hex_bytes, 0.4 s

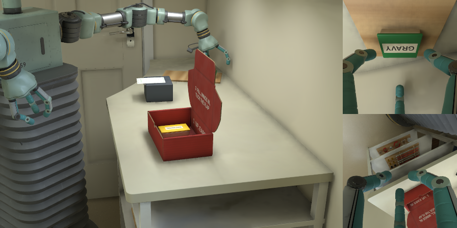R -378 472 1202, 26 91 34, 55 -42 72, 35, tips 0 -26 146, 22 13 146, -22 12 146. L 210 579 2087, 39 92 -7, -31 20 93, 95, tips 0 56 147, 47 -28 147, -48 -28 146. Base. Camera 641, 0 37 93, 100 0 0

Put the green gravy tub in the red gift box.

800800800800800800C1780080080080080080080080080084583589F800800800525800800800800800800800800800800800800
